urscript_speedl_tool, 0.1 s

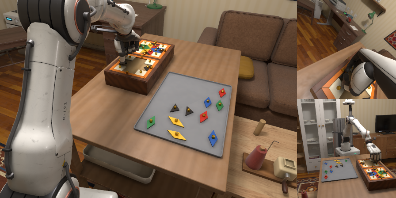R -112 494 897, 0 100 -1, 2 1 100, 0, tips 24 52 154, 26 79 157, 9 62 99, -14 58 89, -30 56 80. Base. Camera 578, 2 63 77, 100 -3 0

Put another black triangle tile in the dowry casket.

speedl(in_tool([0.009, 0.000, -0.001, 0.00, 0.00, 0.00]), a=5)
rq_move(255)
set_thumb([0.000, 0.000, 0.000])
set_index([0.000, 0.000, 0.000])
set_middle([0.000, 0.000, 0.000])
set_ring([0.000, 0.000, 0.000])
set_little([0.000, 0.000, 0.000])
set_base([0.000, 0.000, 0.00])
